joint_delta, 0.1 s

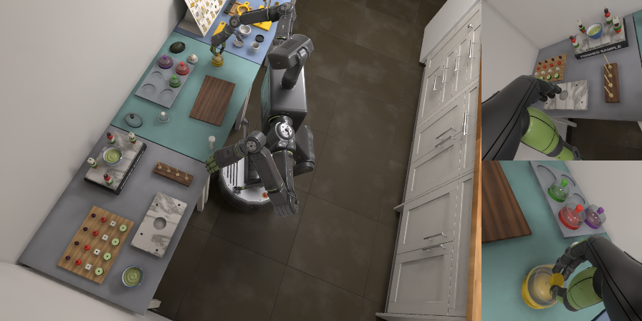R joints 81 104 -105 101 120 -37 -47, 334 -495 80, -2 7 -100, 91 41 1, 13, tips 15 31 124, 24 60 125, 6 58 125, -10 43 56, -22 42 51. L joints 105 93 -53 133 -83 105 -131, 291 366 387, 0 -1 -100, -98 -19 0, 96, tips 15 12 123, 21 -106 124, 4 -106 125, -13 -107 122, -28 -104 102. Torso joints 430. Base. Camera 354 901 1593, -10 -41 -91, -99 -2 12

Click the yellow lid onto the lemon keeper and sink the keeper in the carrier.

R497492480492514521480487t501514496i498492497m500494497r500500500l500500500 B500500500
